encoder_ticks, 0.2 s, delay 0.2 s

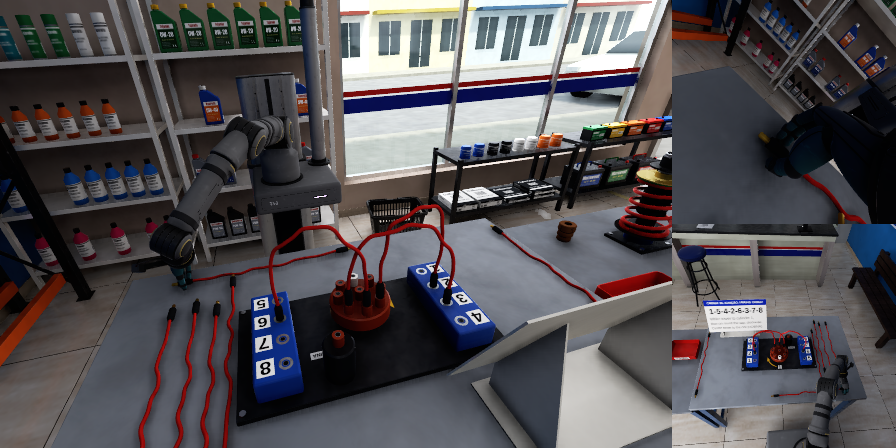R joints 17 73 -26 56 -1 83 146, 402 -306 12, -3 -10 -99, -100 -6 4, 29, tips 12 19 104, 18 60 105, 4 60 105. Torso joints 573. Base. Camera 1152 -55 531, -86 19 -48, 24 97 -5
2245,2881,1747,2689,2040,2996,3711,29,12,19,104,18,60,105,4,60,105,573,0,0,2048

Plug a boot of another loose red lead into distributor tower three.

2244,2883,1747,2686,2040,2998,3712,21,13,23,105,18,52,106,4,56,106,572,0,0,2048
